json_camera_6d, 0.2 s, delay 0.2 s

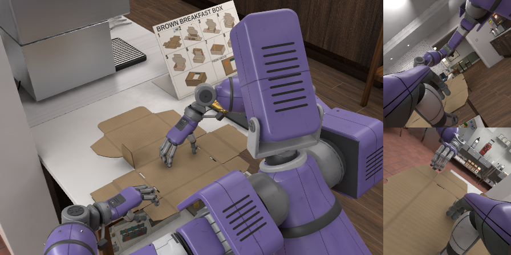R -33 96 1374, 0 80 60, -80 36 -48, 86, tips 15 -5 124, 21 97 126, 4 96 125, -12 99 122. L -122 234 1190, 48 38 79, -59 80 -2, 40, tips 15 -20 125, 21 -74 125, 4 -74 125, -12 -75 122. Base. Camera 1783, -2 -80 -60
{"right": {"position": [-0.033, 0.096, 1.374], "rotation": [0.595, 0.483, -0.642, -0.803, 0.355, -0.478], "gripper": 0.086, "thumb": [0.015, -0.005, 0.124], "index": [0.021, 0.097, 0.126], "middle": [0.004, 0.096, 0.125], "ring": [-0.012, 0.099, 0.122]}, "left": {"position": [-0.122, 0.234, 1.190], "rotation": [0.642, 0.457, -0.615, -0.594, 0.804, -0.023], "gripper": 0.040, "thumb": [0.015, -0.020, 0.125], "index": [0.021, -0.074, 0.125], "middle": [0.004, -0.074, 0.125], "ring": [-0.012, -0.075, 0.122]}, "base": [0.000, 0.000, 0.000]}

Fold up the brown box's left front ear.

{"right": {"position": [-0.032, 0.103, 1.379], "rotation": [0.597, 0.478, -0.644, -0.802, 0.351, -0.483], "gripper": 0.086, "thumb": [0.015, -0.003, 0.125], "index": [0.021, 0.097, 0.126], "middle": [0.004, 0.098, 0.126], "ring": [-0.012, 0.099, 0.122]}, "left": {"position": [-0.093, 0.212, 1.197], "rotation": [0.640, 0.454, -0.619, -0.603, 0.797, -0.038], "gripper": 0.042, "thumb": [0.015, -0.018, 0.125], "index": [0.021, -0.076, 0.125], "middle": [0.004, -0.076, 0.125], "ring": [-0.012, -0.077, 0.122]}, "base": [0.000, 0.000, 0.000]}
